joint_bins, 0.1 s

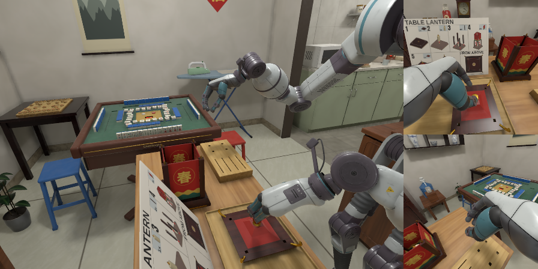R joints 17 41 5 127 19 -84 85, 630 -414 270, 48 32 -82, 55 -83 0, 14, tips 21 41 153, 34 75 155, 9 76 154. L joints 37 40 -45 118 21 -62 77, 622 53 115, 9 -50 -86, -98 -18 0, 17, tips 22 -32 152, 23 -84 154, 9 -54 92. Torso joints 538. Camera 888 447 576, -22 -87 -44, -97 26 -3

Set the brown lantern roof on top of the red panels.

120 133 139 127 141 134 118 30 128 128 128 128 128 128 128 128 128 128 128 128 128 128 128 128 54 128 128 128 128 128 128 128 128 128 128
